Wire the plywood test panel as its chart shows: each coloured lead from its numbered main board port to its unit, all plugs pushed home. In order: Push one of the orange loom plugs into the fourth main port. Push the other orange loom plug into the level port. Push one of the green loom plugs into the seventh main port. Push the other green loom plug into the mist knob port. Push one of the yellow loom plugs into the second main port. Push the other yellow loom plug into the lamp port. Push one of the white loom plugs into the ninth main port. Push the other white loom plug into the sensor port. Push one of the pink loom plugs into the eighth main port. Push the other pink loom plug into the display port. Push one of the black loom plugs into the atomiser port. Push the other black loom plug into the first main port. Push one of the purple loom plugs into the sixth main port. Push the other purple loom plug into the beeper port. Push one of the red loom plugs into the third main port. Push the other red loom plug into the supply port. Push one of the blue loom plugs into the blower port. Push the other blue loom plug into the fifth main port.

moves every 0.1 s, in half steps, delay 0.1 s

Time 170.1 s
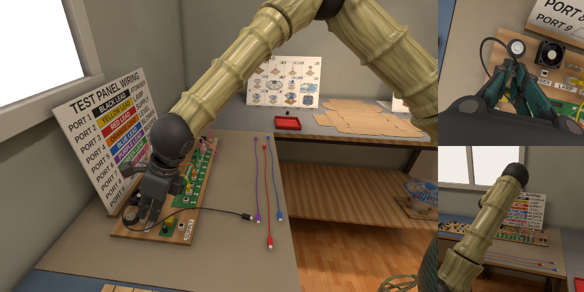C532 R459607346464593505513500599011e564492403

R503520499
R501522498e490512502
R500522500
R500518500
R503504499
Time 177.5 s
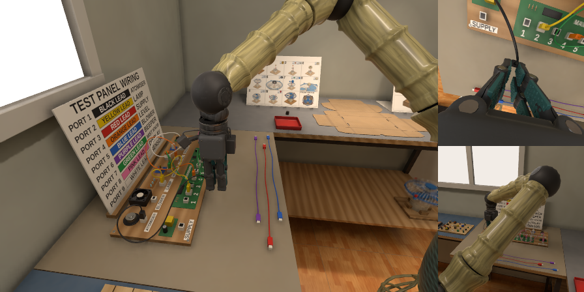C532 R499595360498600498516503599011e586491431

R458524512507498542500e509476482
R459528510506498531500e493488478
R463532510
R472532506502500505500
R482522504
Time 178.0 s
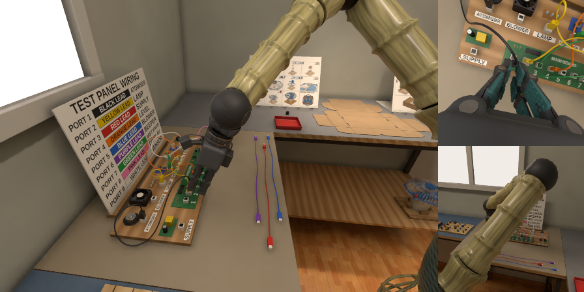C532 R488601363465594504513501599011e588487427

R490512502
R496506500
R498506499
hold
hold
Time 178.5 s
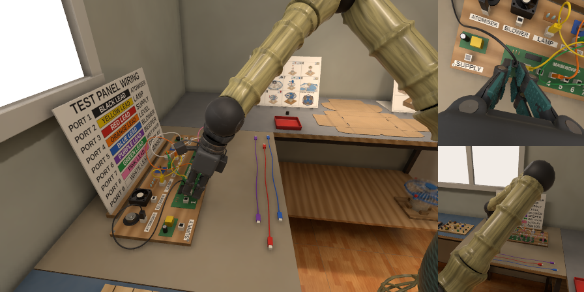C532 R485605363464593504513501599011e585488426

hold
R500506500
R500514500
R498514499
R498510499
R500510500
